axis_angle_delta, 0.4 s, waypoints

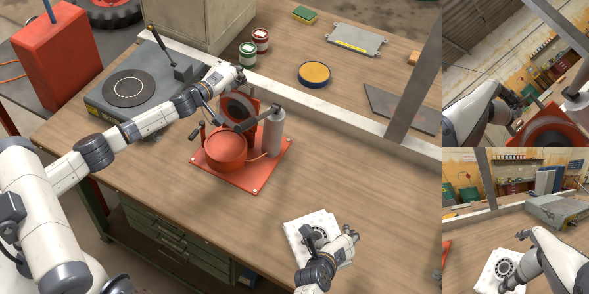R 514 -407 139, 51 43 -75, 72 -69 9, 96, tips 15 -13 123, 24 105 125, 6 106 126, -10 40 66, -22 39 60. L 770 5 279, 73 -11 -68, -65 21 -73, 0, tips 16 -40 124, 24 -52 126, 5 -49 122, -10 -42 56, -22 -42 51. Camera -48 -449 1188, 51 33 -80, 52 -85 -2

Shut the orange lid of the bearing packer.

right position: -0.1 0.0 0.1; rotation: -0.34 -0.91 -0.25 0.1; thumb: 0.0 0.0 0.0; index: 0.0 0.1 0.0; middle: 0.0 0.0 0.0; ring: 0.0 0.0 0.0; little: 0.0 0.0 0.0
left position: -6.5 -0.3 -0.6; rotation: -0.42 0.90 0.12 1.8; thumb: 0.1 -1.5 -0.6; index: -0.2 0.9 -0.3; middle: 0.0 0.1 -0.1; ring: -0.1 -0.2 0.0; little: 0.0 0.0 0.0
